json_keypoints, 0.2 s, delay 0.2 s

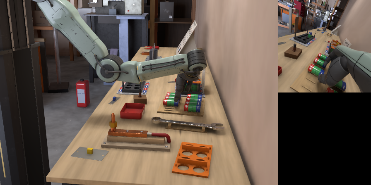R 556 268 63, -28 9 -95, -20 97 15, 23, tips 20 27 148, 20 86 150, 8 52 89, -13 48 79. Base. Camera 916 -1054 513, -36 88 -31, 92 38 0
{"arm": {"points": [590.5, 256.6, 177.7, 560.6, 246.9, 59.9, 552.0, 288.8, 66.5], "thumb": [19.6, 26.8, 148.5], "index": [19.5, 86.0, 150.0], "middle": [8.4, 52.3, 89.2], "ring": [-13.1, 48.2, 79.3]}, "base": [0.0, 0.0, 0.000]}

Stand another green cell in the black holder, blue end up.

{"arm": {"points": [590.4, 255.0, 160.8, 560.3, 246.3, 43.0, 552.8, 288.2, 49.7], "thumb": [19.7, 26.9, 148.5], "index": [19.4, 85.8, 150.0], "middle": [8.3, 52.2, 89.2], "ring": [-13.2, 48.2, 79.4]}}
